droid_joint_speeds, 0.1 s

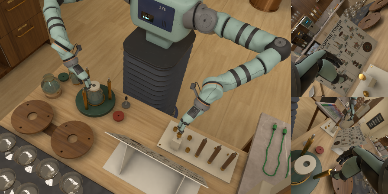R joints 67 60 -70 101 114 -54 -18, 467 -129 207, 1 1 -100, 22 98 1, 32, tips 13 17 105, 18 62 105, 4 62 106. L joints 37 98 -51 123 73 -44 54, 421 357 231, 0 0 -100, -98 21 0, 30, tips 10 -18 104, 17 -61 106, 3 -61 105. Torso joints 310. Base. Camera 1005 438 1115, -56 -26 -79, -51 85 8

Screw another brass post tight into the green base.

[0.11, 0.14, -0.11, 0.67, -0.48, 0.16, 0.73, 0.60, 0.000, 0.000, 0.000, 0.000, 0.000, 0.000, 0.000, 0.000, 0.000, 0.00, 0.00, 0.00, 0.00, 0.00, 0.00, 0.00, 0.63, 0.000, 0.000, 0.000, 0.000, 0.000, 0.000, 0.000, 0.000, 0.000, 0.000, 0.000, 0.000, 0.00]
